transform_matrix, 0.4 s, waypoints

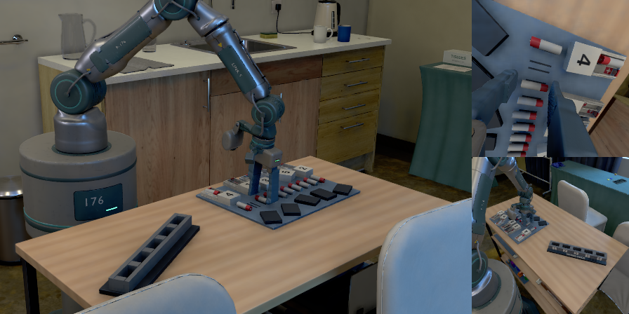R 406 371 35, -16 -3 -99, -96 -22 16, 56. Base. Camera 1773 -577 697, -80 51 -32, 53 84 2
matrix: 0.223 -0.962 -0.158 0.406 -0.975 -0.221 -0.029 0.371 -0.007 0.160 -0.987 0.035; gripper: 0.056
base: 0.000 0.000 0.000

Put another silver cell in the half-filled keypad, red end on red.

matrix: 0.231 -0.961 -0.152 0.407 -0.973 -0.228 -0.036 0.372 0.000 0.156 -0.988 0.028
